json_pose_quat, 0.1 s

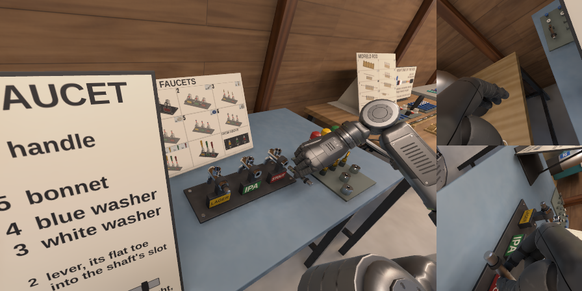R 222 -532 93, 37 -12 -92, 22 97 -4, 0, tips 15 37 124, 16 59 126, 7 45 63, -10 42 56, -22 42 51. L 339 268 238, 0 0 -100, -100 0 0, 96, tips 15 12 123, 21 -106 124, 4 -106 125, -13 -107 122, -28 -104 102. Base. Head -45 29. Camera 127 -65 440, 55 -61 -57, -69 -71 10
{"right": {"position": [0.222, -0.532, 0.093], "rotation": [0.197, 0.105, 0.974, -0.041], "gripper": 0.000, "thumb": [0.015, 0.037, 0.124], "index": [0.016, 0.059, 0.126], "middle": [0.007, 0.045, 0.063], "ring": [-0.010, 0.042, 0.056], "little": [-0.022, 0.042, 0.051]}, "left": {"position": [0.339, 0.268, 0.238], "rotation": [0.001, -0.708, 0.706, -0.002], "gripper": 0.096, "thumb": [0.015, 0.012, 0.123], "index": [0.021, -0.106, 0.124], "middle": [0.004, -0.106, 0.125], "ring": [-0.013, -0.107, 0.122], "little": [-0.028, -0.104, 0.102]}, "base": [0.000, 0.000, 0.000], "head": [-0.778, 0.504]}

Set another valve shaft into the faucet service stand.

{"right": {"position": [0.226, -0.532, 0.095], "rotation": [0.201, 0.107, 0.973, -0.042], "thumb": [0.016, 0.051, 0.119], "index": [0.018, 0.043, 0.120], "ring": [-0.011, 0.043, 0.056], "little": [-0.021, 0.042, 0.051]}, "left": {"position": [0.339, 0.268, 0.237]}, "head": [-0.776, 0.504]}
